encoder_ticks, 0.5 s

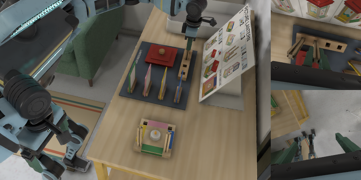R joints 151 59 -89 125 -60 104 -111, 365 -257 292, 0 0 -100, 0 -100 0, 110. L joints 117 64 -86 74 89 -92 17, 550 515 110, 1 0 -100, 12 -99 0, 16. Torso joints 379. Base. Camera 695 -487 904, -26 61 -75, 92 39 0
3763,2723,1037,3466,1366,3226,786,110,3383,2779,1070,2892,3058,1003,2240,16,379,0,0,2048

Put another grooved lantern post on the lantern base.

3763,2724,1037,3466,1366,3226,786,110,3411,2778,1087,2896,3058,959,2245,0,379,0,0,2048
